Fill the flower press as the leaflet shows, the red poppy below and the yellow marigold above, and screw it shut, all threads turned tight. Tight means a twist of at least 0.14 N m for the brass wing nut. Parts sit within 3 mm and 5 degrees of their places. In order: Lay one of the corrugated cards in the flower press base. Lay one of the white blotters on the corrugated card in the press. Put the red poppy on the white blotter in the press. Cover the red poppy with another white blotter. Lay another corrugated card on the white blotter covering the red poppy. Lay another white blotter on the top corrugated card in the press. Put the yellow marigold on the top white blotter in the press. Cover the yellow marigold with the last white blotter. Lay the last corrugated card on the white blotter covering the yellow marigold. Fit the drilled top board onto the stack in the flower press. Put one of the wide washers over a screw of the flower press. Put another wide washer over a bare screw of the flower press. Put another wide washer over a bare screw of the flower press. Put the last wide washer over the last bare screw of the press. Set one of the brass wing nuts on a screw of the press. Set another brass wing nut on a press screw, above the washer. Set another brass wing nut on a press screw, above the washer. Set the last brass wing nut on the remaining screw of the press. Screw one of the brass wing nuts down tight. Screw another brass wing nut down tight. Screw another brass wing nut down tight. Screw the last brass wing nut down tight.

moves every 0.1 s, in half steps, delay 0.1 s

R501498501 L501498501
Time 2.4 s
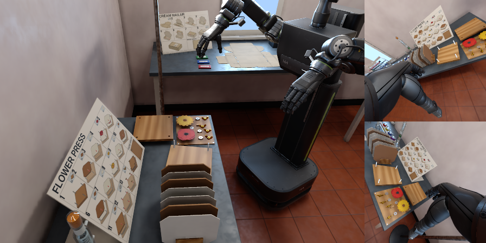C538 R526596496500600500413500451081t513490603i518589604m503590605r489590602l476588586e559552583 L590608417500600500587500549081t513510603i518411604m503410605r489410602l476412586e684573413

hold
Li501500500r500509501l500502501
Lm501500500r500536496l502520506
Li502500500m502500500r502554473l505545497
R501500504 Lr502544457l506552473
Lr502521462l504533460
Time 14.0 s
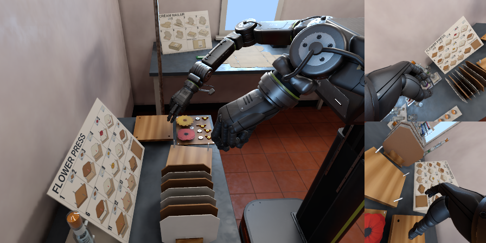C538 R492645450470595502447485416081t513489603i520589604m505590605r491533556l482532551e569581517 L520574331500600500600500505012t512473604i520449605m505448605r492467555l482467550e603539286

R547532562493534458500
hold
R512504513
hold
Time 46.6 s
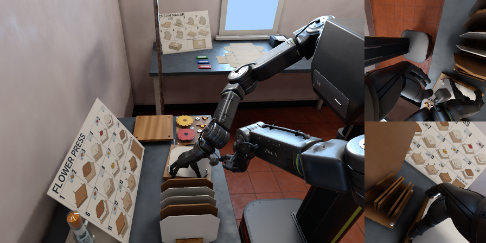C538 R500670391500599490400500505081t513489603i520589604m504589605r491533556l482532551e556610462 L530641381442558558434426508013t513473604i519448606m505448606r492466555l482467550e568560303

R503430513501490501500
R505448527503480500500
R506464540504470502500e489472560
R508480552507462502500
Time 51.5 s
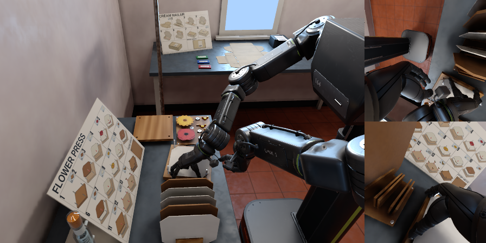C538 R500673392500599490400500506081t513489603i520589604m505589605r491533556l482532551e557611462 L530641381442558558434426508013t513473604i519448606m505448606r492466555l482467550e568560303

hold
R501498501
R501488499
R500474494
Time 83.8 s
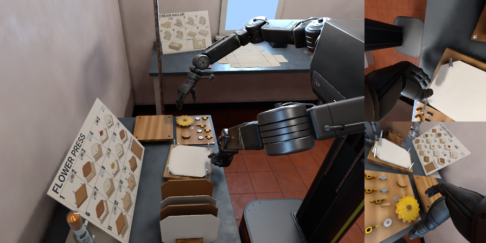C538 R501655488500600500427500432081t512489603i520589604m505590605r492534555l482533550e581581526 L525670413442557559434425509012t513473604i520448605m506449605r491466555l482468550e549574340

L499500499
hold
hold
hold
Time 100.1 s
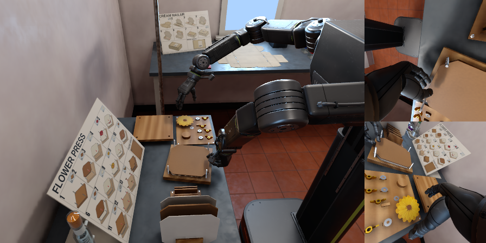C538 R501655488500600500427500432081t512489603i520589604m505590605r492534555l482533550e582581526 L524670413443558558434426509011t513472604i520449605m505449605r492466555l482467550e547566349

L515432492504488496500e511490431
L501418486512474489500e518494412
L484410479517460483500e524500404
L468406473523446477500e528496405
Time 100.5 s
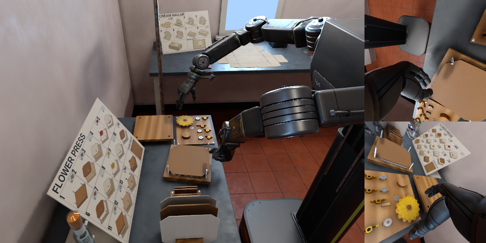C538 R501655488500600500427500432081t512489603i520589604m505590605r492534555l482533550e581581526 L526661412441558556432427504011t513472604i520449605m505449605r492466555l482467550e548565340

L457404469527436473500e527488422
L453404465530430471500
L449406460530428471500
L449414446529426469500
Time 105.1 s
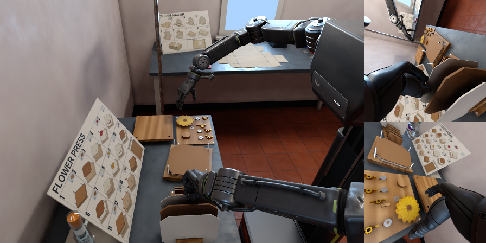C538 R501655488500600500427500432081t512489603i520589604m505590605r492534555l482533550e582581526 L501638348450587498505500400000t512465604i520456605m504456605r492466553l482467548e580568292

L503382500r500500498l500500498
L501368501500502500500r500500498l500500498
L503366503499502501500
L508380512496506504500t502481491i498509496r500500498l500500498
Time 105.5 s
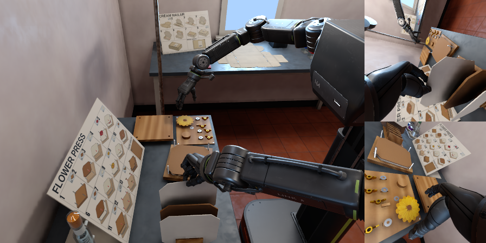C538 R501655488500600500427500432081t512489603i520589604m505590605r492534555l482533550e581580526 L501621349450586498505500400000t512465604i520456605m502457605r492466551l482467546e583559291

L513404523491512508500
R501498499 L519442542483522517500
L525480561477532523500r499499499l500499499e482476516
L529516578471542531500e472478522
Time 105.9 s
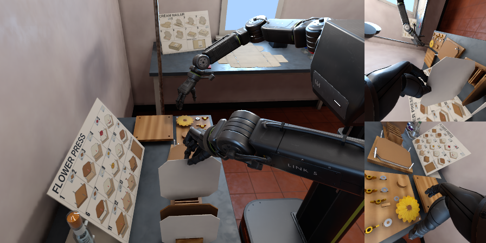C538 R501655488500600500427500432081t512489603i520589604m505590605r492534555l482533550e581580526 L502605352446584497500496400000t512465604i520456605m502457605r492466549l482467544e585553290

L534544590468548536500e460478533
L536560599464552540500e451486538
L539566602462554542500r500499499l500499499e445504541
L540570603462556542500e439518543
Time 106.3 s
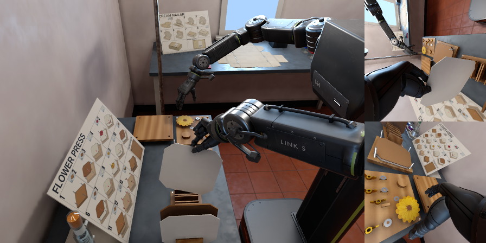C538 R501655488500600500427500432081t512489603i520589604m505590605r492534555l482533550e581580526 L506609365431572498479477405000t512465604i520456605m502457605r491466548l482466544e580550294

L540570603462556542500
L540570603463556543500
L540568603463556543500
L539568602463556543500t501481492m502511494r500499499
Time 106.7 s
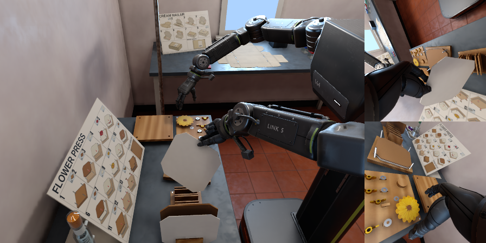C538 R501655488500600500427500432081t512489603i520589604m505590605r492534555l482533550e581580526 L511620381417556507460451422000t512465604i520456605m502457605r491465547l482465543e570553302

L536568601463556543500
L535570597463556543500
L534570593462554542500
L531574580462554542500
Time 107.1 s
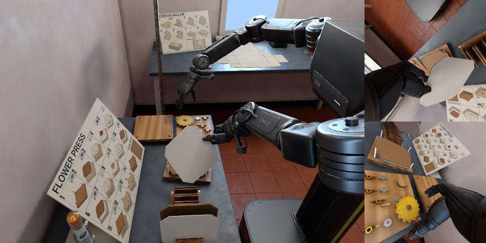C538 R501655488500600500427500432081t512489603i520589604m505590605r492534555l482533550e581580526 L517631398411539524454428448000t512466604i520456605m502458605r492464547l482465543e560562313

L524576567462554542500
L519582545462556542500
L514588528462556542500m502511493
L508580512467548538500
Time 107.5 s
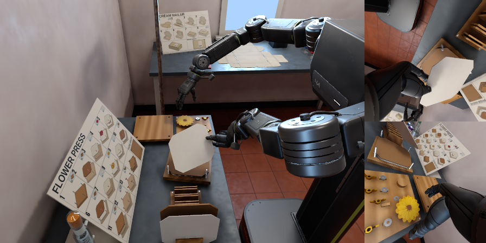C538 R501655488500600500427500432081t512489603i520589604m505590605r492534555l482533550e581580526 L520643410414526543462410478000t512466604i520456605m502458605r492464547l482465543e553570326

L505568503473540530500
L504544499483526520500e499530514
L503524497491514511500e501520504
hold
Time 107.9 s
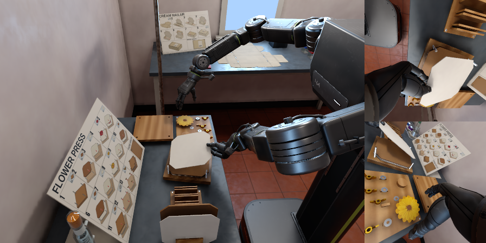C538 R501655488500600500427500432081t512489603i520589604m505590605r492534555l482533550e581580526 L521654412422519559477403501000t512466604i520456605m503458605r492464547l482465543e551576331

hold
hold
hold
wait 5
L503504497497502505500
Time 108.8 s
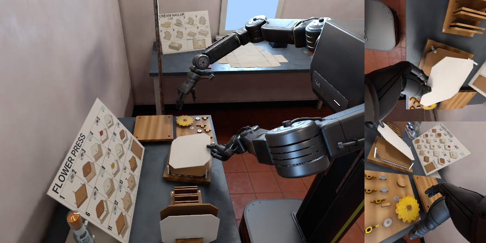C538 R501655488500600500427500432081t512489603i520589604m505590605r492534555l482533550e581580526 L521655412423519561479402503000t512466604i520456605m503458605r492464547l482465543e552577331

L504510496492504512500e504522499
L504520496488506519500e509540498
L504526496486508523500e510546499
L504536496489508521500e511550504
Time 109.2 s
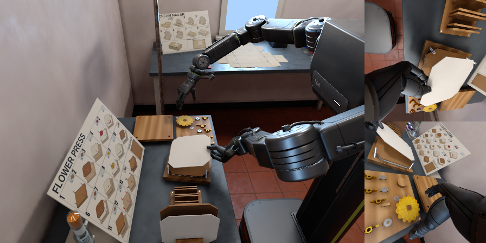C538 R501655488500600500427500432081t512489603i520589604m505590605r492534555l482533550e581580526 L522657412423516562485401507000t512466604i520456605m503458605r492464547l482465543e552580331

L503540497e514552501
L500544497497502508500t500480491e519556497
L500544497e517550498
L500534497e513536499
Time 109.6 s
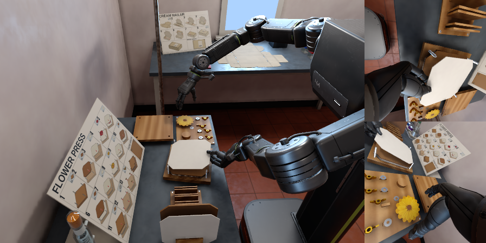C538 R501655488500600500427500432081t512489603i520589604m505590605r492534555l482533550e581580526 L521664412424513563493401512000t512466604i520456605m503458605r492464547l482465543e554588331

L502524496t500485494i498507497m501509495
L501510499500500500500t500495498i499502499m501503498
Lt500501500i500499500m500499500
Li500499500m498499500
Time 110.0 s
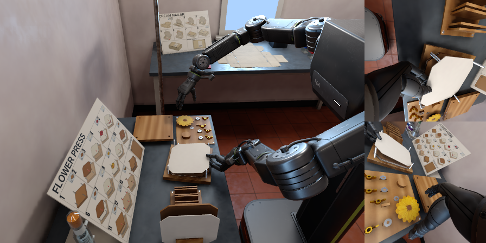C538 R501655488500600500427500432081t512489603i520589604m505590605r492534555l482533550e581580526 L521667412424513563493401512000t512467604i520455605m505457605r492464547l482465543e556593331

Lt500502500i500498500m499499500
Lt500502500i500498500m499498500
Lt500505500i500495500m499494500r500501501l500500501
Lm500494500
Lm501495500r500500504l500502504
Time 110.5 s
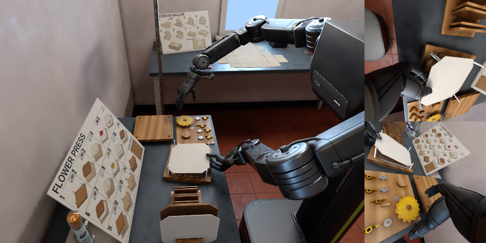C538 R501655488500600500427500432081t512489603i520589604m505590605r492534555l482533550e581580526 L521668412424513563493401512004t512470604i520452605m503454605r492464547l482465543e556593331

Lm502496500r500501503l500501503
Lm501497500r500501506l501501505
Lm501499500
L501498499i500499500r500501504l501501503
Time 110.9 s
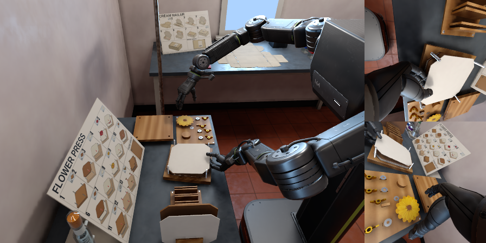C538 R501655488500600500427500432081t512489603i520589604m505590605r492534555l482533550e581580526 L521668412424513563493401512011t512473604i520449605m505448605r492466551l482466547e556593331

L501496499r500500502l500500501
L503494497i500499501l500500501
L506494498501500492500
L509496498500498482500
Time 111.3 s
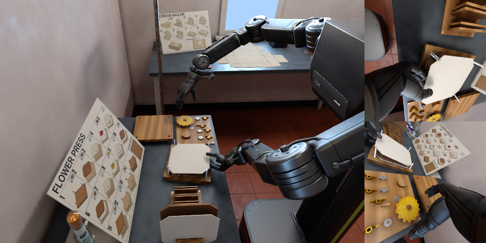C538 R501655488500600500427500432081t512489603i520589604m505590605r492534555l482533550e581580526 L521667412424513563493401512012t512473604i520448605m505448605r492466555l482467549e556593331

L511498498500496470500
L513498499500496460500i500501499
L516498500500494455500
L516498500500494452500
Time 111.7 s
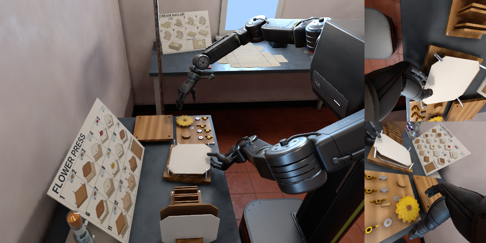C538 R501655488500600500427500432081t512489603i520589604m505590605r492534555l482533550e581580526 L523667412425523562480403512012t512473604i520448606m505448605r492466555l482467550e554588332

L517498498500494452500e479438527
L517498498500494452500e479440534
L516498500502494451500e482440534
L514498501500494452500e481440548
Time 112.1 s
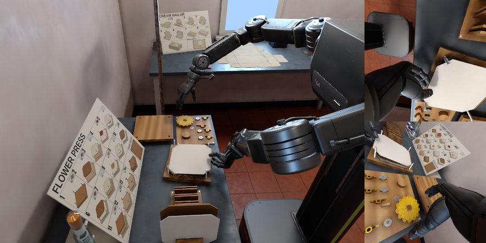C538 R501655488500600500427500432081t512489603i520589604m505590605r492534555l482533550e581580526 L525668412432542560455411511012t512473604i520449605m505448605r492466555l482467550e551579336

L506498500501496462500e484448549
L497498503500496473500e489462539
L484500503
L481502503
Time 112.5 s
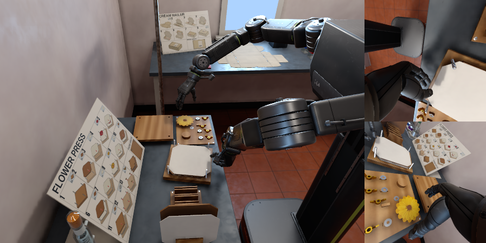C538 R501655488500600500427500432081t512489603i520589604m505590605r492534555l482533550e581580526 L527669412441556558436423510012t512473604i520449605m505448605r492466555l482467550e548571342

L484502500
L492502499501500499500
hold
hold
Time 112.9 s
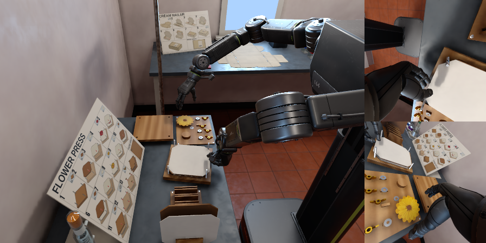C538 R501655488500600500427500432081t512489603i520589604m505590605r492534555l482533550e581580526 L524669412443558558434425509012t512473604i520449605m505448605r492466555l482467550e548570344

hold
L504498499
hold
hold
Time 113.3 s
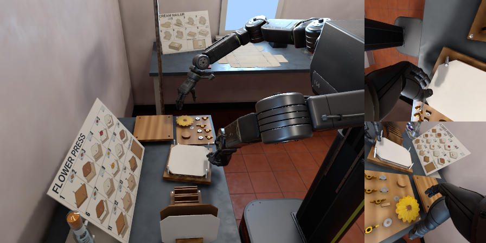C538 R501655488500600500427500432081t512489603i520589604m505590605r492534555l482533550e581580526 L524669412443558558434426509012t512473604i520449605m505448605r492466555l482467550e548570344

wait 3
L504500499
hold
L506500498
hold
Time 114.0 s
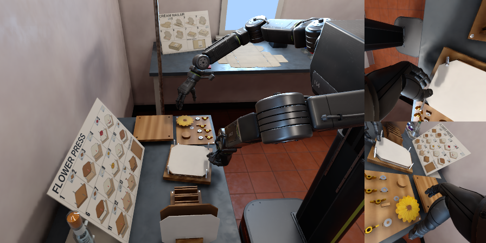C538 R501655488500600500427500432081t512489603i520589604m505590605r492534555l482533550e581580526 L524669413443558558434426509012t512473604i520449605m505448605r492466555l482467550e548570344

hold
hold
hold
L506488498e504506480
L511474498e506504468
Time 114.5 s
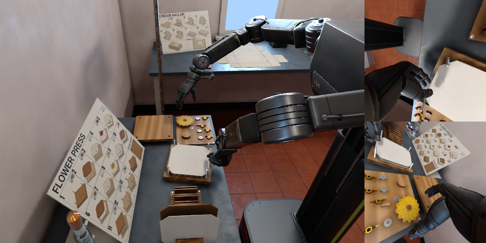C538 R501655488500600500427500432081t512489603i520589604m505590605r492534555l482533550e581580526 L524669412443558558434426509012t512473604i520449605m505448605r492466555l482467550e548570344

L516452494501496499500e510502451
L516434491504490496500e515498436
L504420486509476489500e520498426
L488414481515462484500e523492426
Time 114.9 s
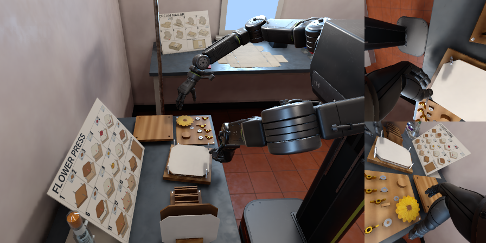C538 R501655488500600500427500432081t512489603i520589604m505590605r492534555l482533550e581580526 L526662412442558557432426506012t512473604i520449605m505448605r492466555l482467550e549570337

L470412476521446479500e522486435
L458410471526438475500e522476440
L452410467527432470500
L450410462527430470500
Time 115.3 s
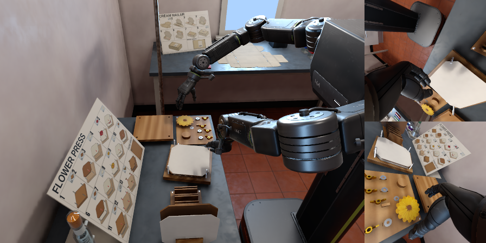C538 R501655488500600500427500432081t512489603i520589604m505590605r492534555l482533550e581580526 L521648408434560546426436479012t512473604i520449605m505448605r492466555l482467550e553568326

L451418450527430470500
L453426435529432472500
L459440411527434473500
L461450390526436475500e557496417
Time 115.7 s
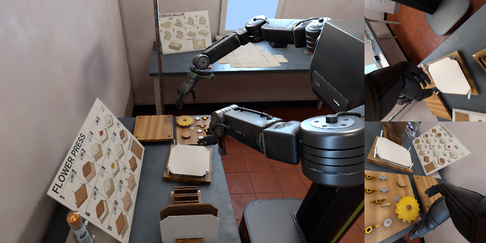C538 R501655488500600500427500432081t512489603i520589604m505590605r492534555l482533550e581580526 L513636399430566529432454443012t512473604i520449605m505448605r492466555l482467550e557564317

Re495500497 L464460369526438475500e565500416
L465470355524438476500e572502418
L465476346524440476500e574508424
L468478344523440474500
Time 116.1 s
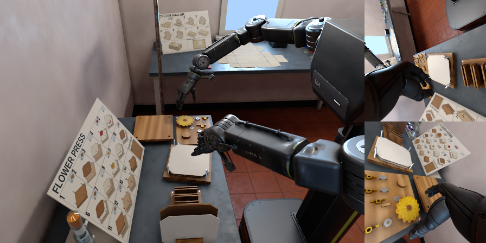C538 R501655488500600500427500432081t512489603i520589604m505590605r492534555l482533550e581580526 L506630378433572515451472417012t512473604i520449605m505448605r492466555l482467550e567563303

L471482344523442474500
L477490347523442474500
L485500353523442477500
L491508361521444479500e556512464
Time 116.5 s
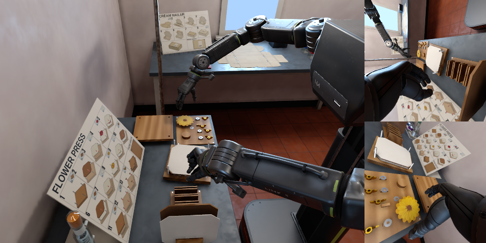C538 R501655488500600500427500432081t512489603i520589604m505590605r492534555l482533550e581580526 L502628354441580504477488403012t512473604i520449605m505448605r492466555l482467550e579566293

L499510384518452481500e546506473
L503512409514464485500
L503508444508476491500
hold
